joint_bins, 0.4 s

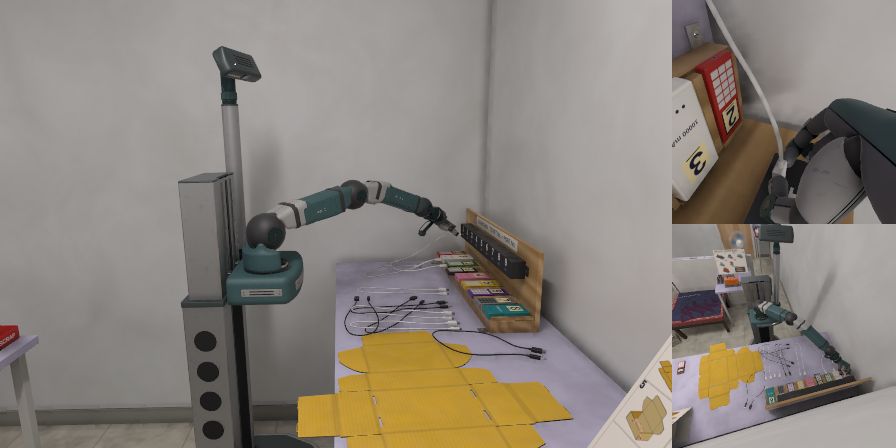R joints -39 71 39 8 -65, 754 532 149, 80 -5 -59, 8 100 2, 5, tips 17 32 107, 19 60 108, 6 45 62. Torso joints 590. Base. Camera 285 -1303 580, -2 98 -20, 100 1 -3

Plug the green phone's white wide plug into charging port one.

129 134 117 134 128 0 129 130 127 129 126 127 128 128 129 128 128 128 128
